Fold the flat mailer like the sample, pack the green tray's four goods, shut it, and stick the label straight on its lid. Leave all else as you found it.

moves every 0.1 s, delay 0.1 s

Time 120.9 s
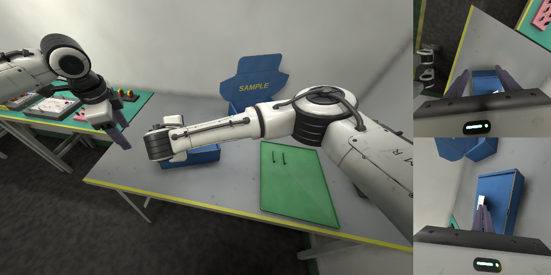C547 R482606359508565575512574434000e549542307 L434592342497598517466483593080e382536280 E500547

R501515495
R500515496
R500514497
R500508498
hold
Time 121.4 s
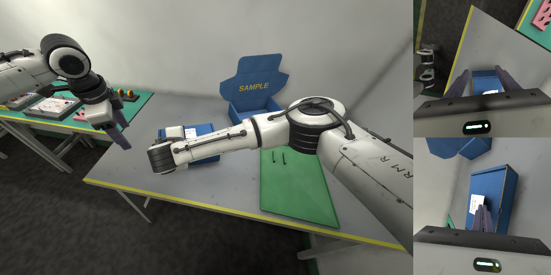C547 R483614356508565575512574434000e549546307 L434592342497598517466483593080e382536280 E500547

hold
hold
hold
R500500500500500500514
hold
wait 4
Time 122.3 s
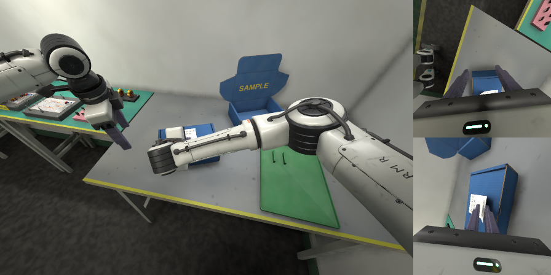C547 R483614356508565575512574434014e549547306 L434592342497598517466483593080e382536280 E500547

R501500496
R503499488e503495501
R504498482
R504497480
R504491490
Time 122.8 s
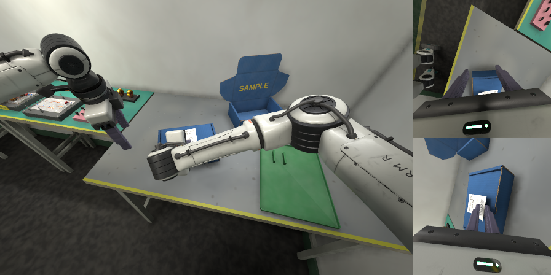C547 R484614352507565575512575434014e549546307 L434592342497598517466483593080e382536280 E500547

R507480509
R505480526
R499492537
R494502543
R491505544
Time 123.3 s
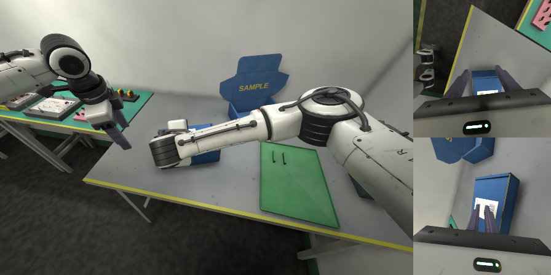C547 R485607358508565575512574434014e552542308 L434592342497598517466483593080e382536280 E500547

R491509541500499500500e485505497
R493517537e483510496
R495519527e485513496
R497514512
R499507497
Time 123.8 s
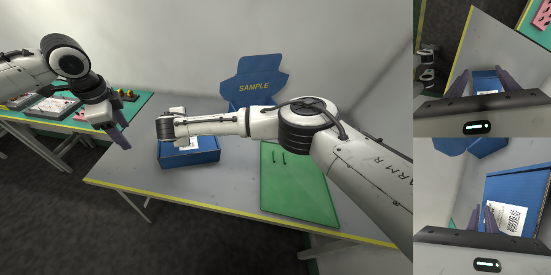C547 R482613379508566575512574434014e544546306 L434592342497598517466483593080e382536280 E500547

R502503485
R504504477
R504504475
R504504474
R504504474
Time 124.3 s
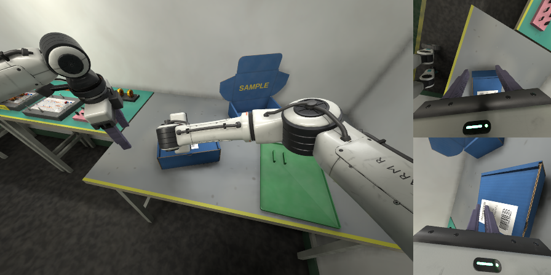C547 R483615372507564576512575435014e548547306 L434592342497598517466483593080e382536280 E500547

R505504474
R505504474e505498501
R505504474e504497501
R505504474
R504494476
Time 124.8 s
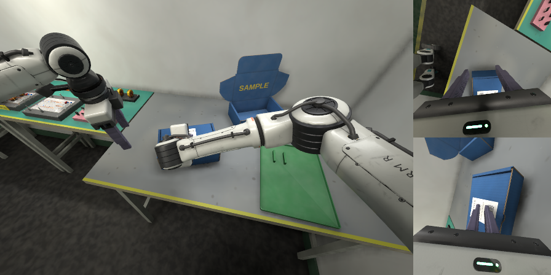C547 R485615360507564576512575435014e551546307 L434592342497598517466483593080e382536280 E500547

R503476480
R502469489
R502483495
hold
R500501500
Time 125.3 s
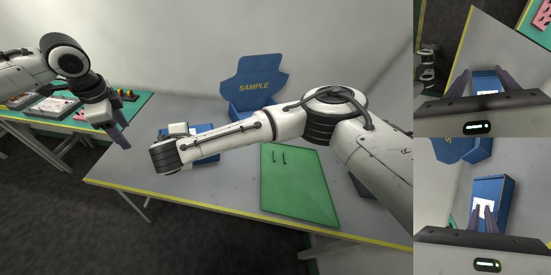C547 R487606352507565575512574434014e554542308 L434592343497598517466483593080e382536280 E500547

hold
R503488500500500500540
R511467500500500500540
R516451501500500500540e520470502 Le499500500
R518447501500500500540e521467500
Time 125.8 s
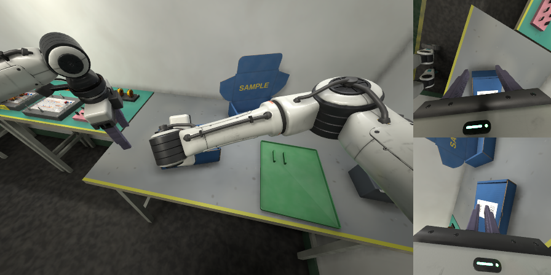C547 R490597352507566575512574434014e557538308 L434592342497598517466483593080e382536280 E500547

R514459500500500500540
R506481500500500500539
hold
hold
R500501500
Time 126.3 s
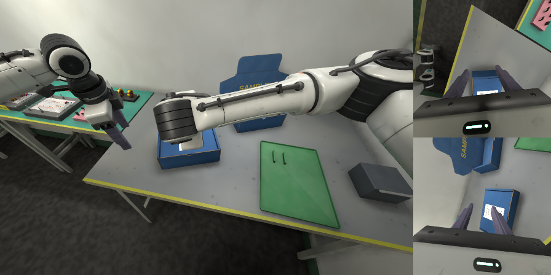C547 R494583352507566575512574434055e564529308 L434592342497598517466483593080e382537280 E500547

hold
hold
hold
hold
hold
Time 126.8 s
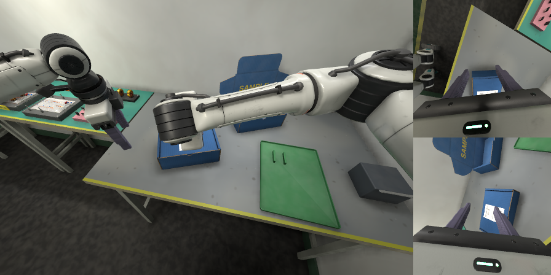C547 R494584352507565575512574434070e563529308 L434592342497598517466483593080e382537280 E500547

hold
hold
hold
hold
hold
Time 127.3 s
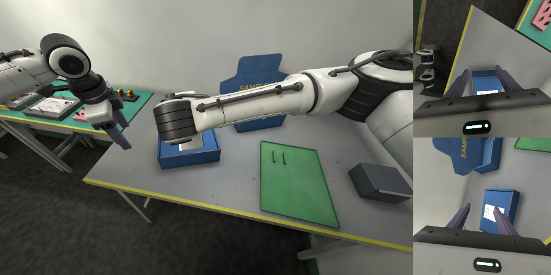C547 R494584352507565575512574434070e563529308 L434592342497598517466483593080e382537280 E500547

done
